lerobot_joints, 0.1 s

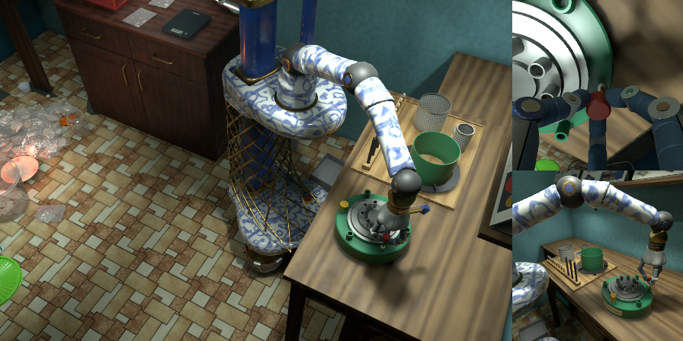R joints 8 60 -17 56 16 66 34, 654 -165 131, 0 0 -100, 54 -84 0, 17, tips 0 -16 146, 15 8 146, -14 8 146. Torso joints 587. Base. Camera 1014 -939 1340, -51 40 -76, 62 78 0
{"j1.pos": 8.0, "j2.pos": 60.3, "j3.pos": -16.5, "j4.pos": 55.8, "j5.pos": 15.9, "j6.pos": 65.9, "j7.pos": 34.4, "grip.pos": 12, "thumb_x.pos": 0.0, "thumb_y.pos": -16.2, "thumb_z.pos": 145.8, "index_x.pos": 15.3, "index_y.pos": 8.4, "index_z.pos": 145.6, "middle_x.pos": -14.3, "middle_y.pos": 8.2, "middle_z.pos": 145.9, "t1.pos": 587.5, "forward.pos": 0.0, "left.pos": 0.0, "turn_left.pos": 0.0}

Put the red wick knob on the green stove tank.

{"j1.pos": 8.3, "j2.pos": 61.2, "j3.pos": -16.4, "j4.pos": 55.4, "j5.pos": 16.1, "j6.pos": 64.9, "j7.pos": 34.1, "grip.pos": 2, "thumb_x.pos": 0.0, "thumb_y.pos": -4.2, "thumb_z.pos": 140.7, "index_x.pos": -0.2, "index_y.pos": 1.3, "index_z.pos": 137.7, "middle_x.pos": 0.6, "middle_y.pos": 0.2, "middle_z.pos": 137.6, "t1.pos": 587.6, "forward.pos": 0.0, "left.pos": 0.0, "turn_left.pos": 0.0}
